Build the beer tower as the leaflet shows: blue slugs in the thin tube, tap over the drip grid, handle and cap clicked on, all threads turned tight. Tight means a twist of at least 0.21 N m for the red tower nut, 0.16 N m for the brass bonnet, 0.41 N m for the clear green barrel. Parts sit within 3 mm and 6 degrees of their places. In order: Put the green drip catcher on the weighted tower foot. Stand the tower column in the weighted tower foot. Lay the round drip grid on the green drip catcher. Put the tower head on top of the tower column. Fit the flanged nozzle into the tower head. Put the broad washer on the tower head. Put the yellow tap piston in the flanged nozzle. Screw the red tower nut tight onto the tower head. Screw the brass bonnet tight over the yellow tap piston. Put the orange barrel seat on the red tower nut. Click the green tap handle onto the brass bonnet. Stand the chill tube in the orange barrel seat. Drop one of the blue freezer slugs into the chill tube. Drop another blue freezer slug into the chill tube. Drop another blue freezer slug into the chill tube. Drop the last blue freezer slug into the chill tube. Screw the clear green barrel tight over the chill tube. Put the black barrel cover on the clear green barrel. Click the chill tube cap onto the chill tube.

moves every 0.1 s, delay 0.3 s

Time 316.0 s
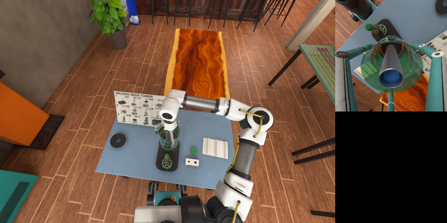C558 R503701333500600500475500597128t500430699i561535699m439535699e590625317

R499499499501502500500t500502500i497498500m502499500
R499499499500504500500t500509500i486492501m514492501
R499500499500508500500t500525500i466481499m534480499
R499503499500523500500t500541496i447471492m552469492
R499506499500540500500t500541496i445471491m554469491
R499508499500552500500
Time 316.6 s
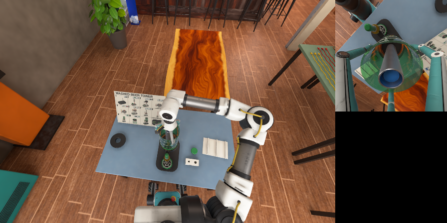C558 R503701333500600500478500598120t500435699i559533699m442534699e590624317

R499509500500556500500t500539496i445470491
R499509500500557500500
R500509500499558500500i446469491m553469491
R500509500499558500500
R501510500499558500500
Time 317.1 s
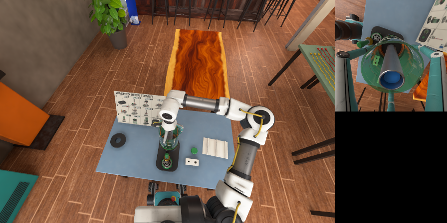C558 R503701334500600500541500591118t500437699i558533699m442534699e590623318

R501509499500557500500
R501509499499557500500
R501509499499557500500
R501510499499557500500
R501510498500557500500
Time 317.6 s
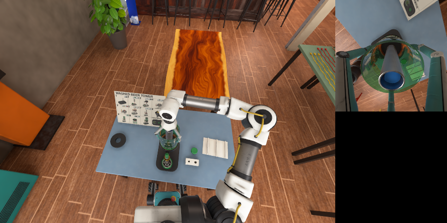C558 R503702334500600500596500528118t500437699i559532699m443534699e590619316

R501509498499557500500
R501509498499558500500
R501510497499558500500
R501510497500557500500
R501510497500557500500
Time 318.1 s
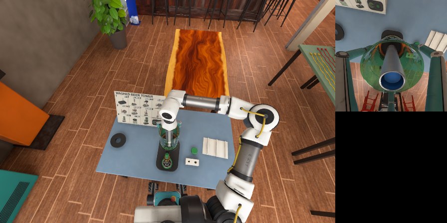C558 R503702334500600500588500452118t500436699i559531699m444533699e589615315

R501509497500557500500
R500509497500557501500
R500509496500552501500
R500510496500541500500
R500510496500530500500
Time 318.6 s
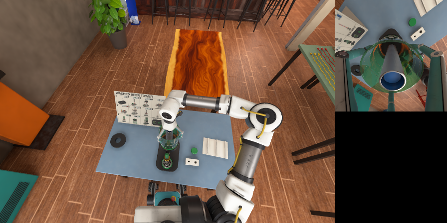C558 R503702334500600500512500401118t500436698i559531699m444533699e587610312

R500509497500523500500
R500509497500520500500
R499510497500520500500
R499510496500520500500
R499510496500520500500
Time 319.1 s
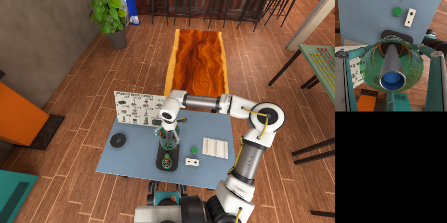C558 R503702334500600500459500409118t500435698i558531699m443532699e586607311

R499509496500520500500
R499510497500520500500
R499510497500520500500
R499510496500520500500
R499499499500495500500
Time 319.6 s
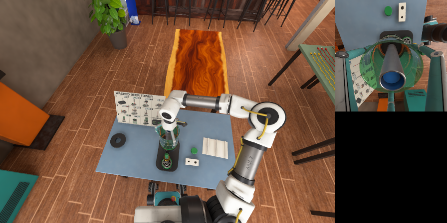C558 R503702334500600500436500423118t500435698i558530699m443532699e585604310

hold
hold
Ri448467491m555474491
hold
R498502499
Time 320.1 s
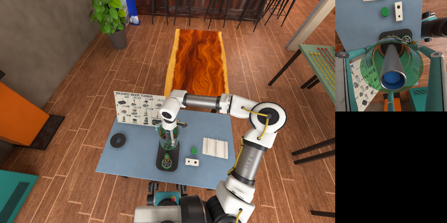C558 R503702334499600499429499429118t500436698i557532699m442531699e585604309

R498504499
R498507499501499500500i448467491m555473491
R498510499501501500500
R498513499501506500500
R498515499500516500500i445472492m552470492
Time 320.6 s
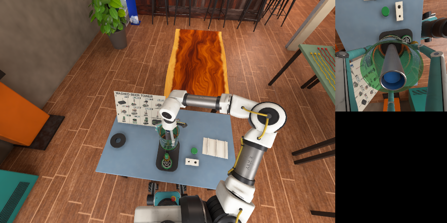C558 R503702334499600500429499429118t500436698i558531699m443532699e585604309

R499516499500521499500
R499517498500517499500
R499518498
hold
hold
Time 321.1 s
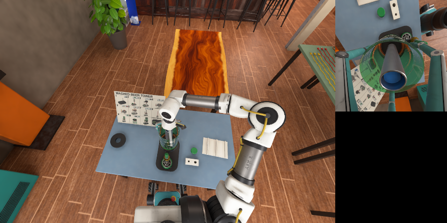C558 R503702335499600500418500443118t500435698i562527698m447535699e584603310

R499503500500501500500
R500505499
R500502498
R500498498501500500500
R500497498501499499500
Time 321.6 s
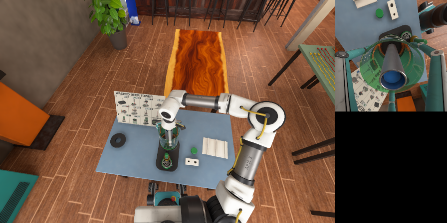C558 R503702335499600500416499445118t500435698i562527699m447535699e583603310

R500498498501498499500
R499498498i444472491m551467491
hold
Rm553469491
hold
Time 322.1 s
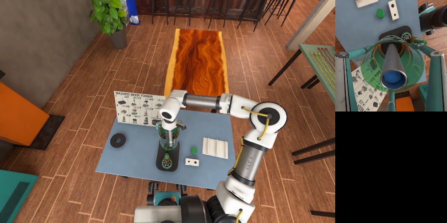C558 R503702334500600500418500443118t500436699i560530699m445535699e585603308

Ri446470492
Rt500530498i458477496m540476495
R499498499t500510500i486492500m514492500
R499497499t500499500i500501500m499500500
R499496499t500499500i501501500m499500500
R499494498t500498500i501501500m498500500
R499492498t500498500i501501500m498501500
R499490498t500493500i503503500m496502500
R499484498t500489500i507507500m490504500
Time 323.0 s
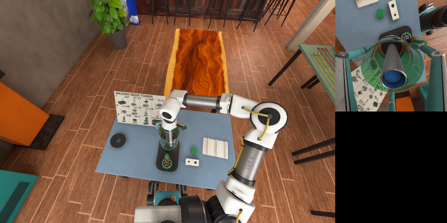C558 R504701334500600500417500444122t500434698i562531699m443536699e585602308

R499477498t500486501i510509501m487506500
R499463499t500485501i512510501m485507500
R499452499m491504500
R499446499i502503500
R500449498e500484485
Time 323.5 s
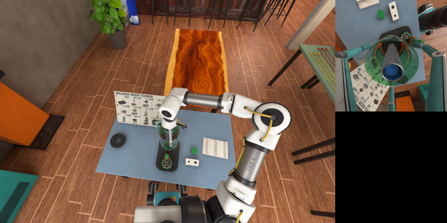C558 R504696334500600501417500444144t500422699i570538699m433540699e585600306

R499459499
R499471499
R499485499
hold
R499498499
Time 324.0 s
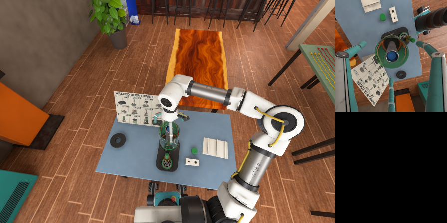C558 R504675334500600501417500444163t500412699i576544700m424544699e586594300

hold
hold
B501503500
B502513500
B503527500
B505542500
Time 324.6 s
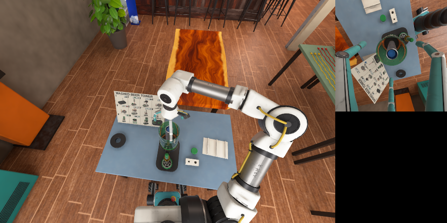C558 R504671334500600501417500444163t500412699i576544700m424544699e586593299

B507552500
B507559500
B507560500
B507558500
B507552500
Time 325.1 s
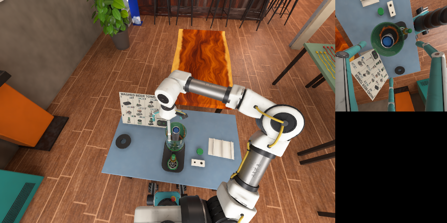C558 R500671334499600501417500444163t500412699i576544700m424544699e578592300

B506544500
B505533500
B503520500
hold
hold
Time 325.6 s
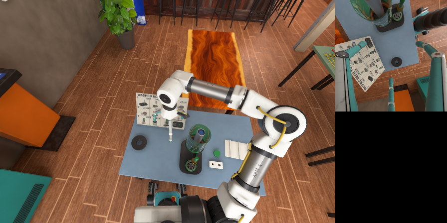C558 R504671334501600501417501444163t500412699i576544700m424544699e585593299

hold
hold
hold
hold
hold
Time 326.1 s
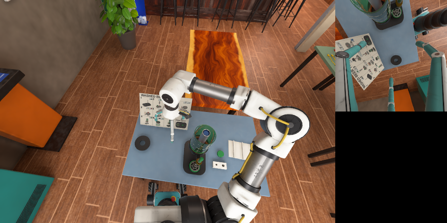C558 R506671334500600501417500444163t500412699i576544700m424544699e588593299

hold
hold
hold
R495506500
R490515501
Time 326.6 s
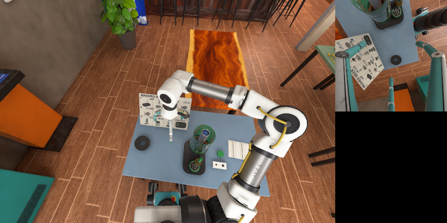C558 R504671334500600501417500444163t500412699i576544700m424544699e586592299

R482530503
R475541504
R470550505
R467555505500500500500
R466557505
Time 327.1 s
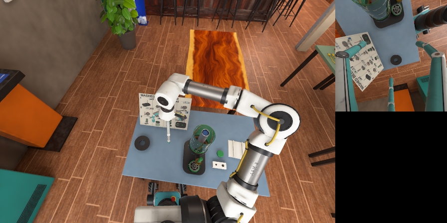C558 R500678335500600500417500444163t500412699i576544700m424544699e583594302

R466558506e465523526
R466558506e464524524
R466558506e463527523
R466558505e463530522
R466557506e463534521
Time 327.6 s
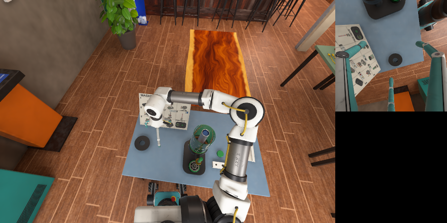C558 R486703338501600500417500444163t500412699i576544700m424544699e569602313

R466557506e461536519
R466558506e460539517
R466558506e460540514
R466558506
R466558506
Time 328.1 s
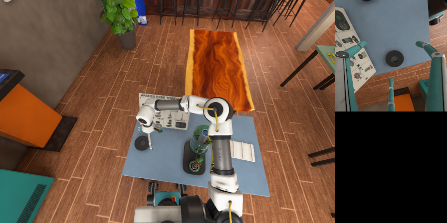C558 R473726340501600500417500444163t500412699i576544700m424544699e551615322

R467557506e467553508
R469553505e473558507
R472548504e480558504
R478537503e485549502
R485526503e491536500
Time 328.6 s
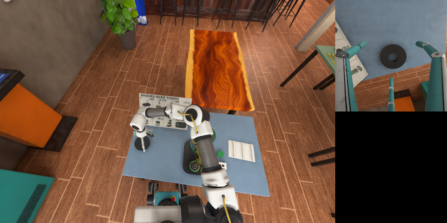C558 R459753343501600500417500444163t500412699i576544700m424544699e534635327

R491514501
hold
hold
hold
hold
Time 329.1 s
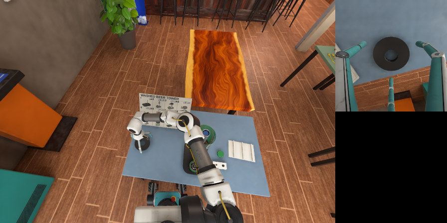C558 R450769345500600500417500444163t500412699i576544700m424544699e527654328

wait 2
R499506499t500506500i496497500m505497500
R499513499t500511500i491494500m510494500
R499516499t500512500i490494500m510494500
R499514499t500512500i490495500m510494500e500518500
R499509499t500512500i490495500m510494500
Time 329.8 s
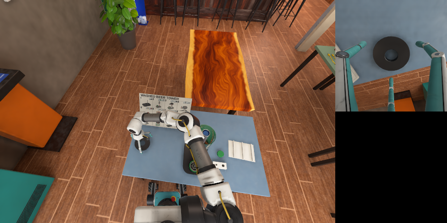C558 R450769345500600500417500444163t500412699i576544700m424544699e527655328

Rt500512500i490494500m510494500
Rt500502500i497498500m503498500
Rt500508501i490494501m511494501
Rt500516501i479488501m521488501
Rt500522500i473484500m527484500
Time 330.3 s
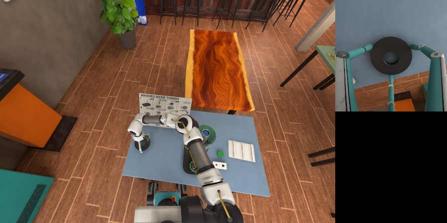C558 R449775345500600500417500444125t500432700i560535700m440535699e526660328

hold
hold
Rt500520500
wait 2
R500491499
R501483499
R503475497
R507472495
R512468492
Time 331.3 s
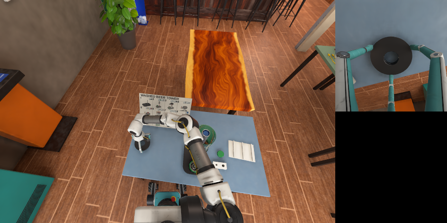C558 R450774345500600500417500444121t500434700i558534700m442534700e527659328

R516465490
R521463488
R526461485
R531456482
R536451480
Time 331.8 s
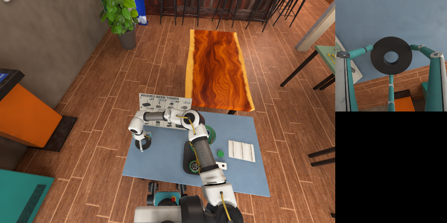C558 R454761342500600501417500444121t500434700i558534700m442534700e533650329

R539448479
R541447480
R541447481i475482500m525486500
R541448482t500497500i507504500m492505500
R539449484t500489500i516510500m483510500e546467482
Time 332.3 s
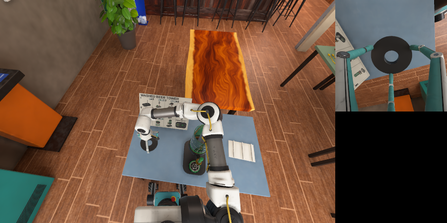C558 R468743336500600501417500444120t500434700i558535700m443533700e549633329

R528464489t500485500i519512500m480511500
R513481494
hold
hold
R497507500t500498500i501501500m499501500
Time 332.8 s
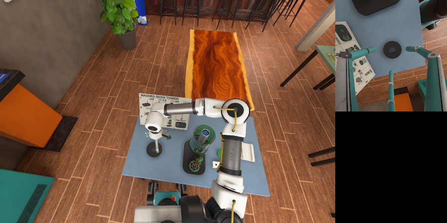C558 R484721329499600501417500444100t500443700i549528700m451528700e568618322

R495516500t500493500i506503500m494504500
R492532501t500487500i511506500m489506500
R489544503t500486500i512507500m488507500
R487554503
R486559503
